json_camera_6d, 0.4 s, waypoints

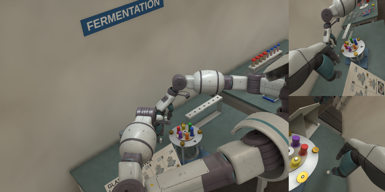R 123 141 1849, 7 78 62, -90 32 -29, 20, tips 21 30 154, 23 86 155, 9 54 93. L 73 209 1565, 11 83 55, -17 56 -81, 30, tips 22 -33 153, 34 -84 155, 9 -83 154. Base. Camera 1378, -12 -82 -55
{"right": {"position": [0.123, 0.141, 1.849], "rotation": [0.423, 0.535, -0.731, -0.903, 0.316, -0.292], "gripper": 0.020, "thumb": [0.021, 0.030, 0.154], "index": [0.023, 0.086, 0.155], "middle": [0.009, 0.054, 0.093]}, "left": {"position": [0.073, 0.209, 1.565], "rotation": [0.979, 0.003, -0.202, -0.169, 0.559, -0.811], "gripper": 0.030, "thumb": [0.022, -0.033, 0.153], "index": [0.034, -0.084, 0.155], "middle": [0.009, -0.083, 0.154]}, "base": [0.000, 0.000, 0.000]}

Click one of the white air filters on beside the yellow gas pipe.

{"right": {"position": [0.096, 0.233, 1.957], "rotation": [0.621, 0.476, -0.623, -0.783, 0.415, -0.463], "gripper": 0.020, "thumb": [0.021, 0.030, 0.154], "index": [0.022, 0.086, 0.155], "middle": [0.009, 0.054, 0.092]}, "left": {"position": [0.073, 0.209, 1.565], "rotation": [0.979, 0.002, -0.203, -0.169, 0.561, -0.811], "gripper": 0.031, "thumb": [0.021, -0.033, 0.153], "index": [0.033, -0.084, 0.155], "middle": [0.009, -0.083, 0.154]}, "base": [0.000, 0.000, 0.000]}
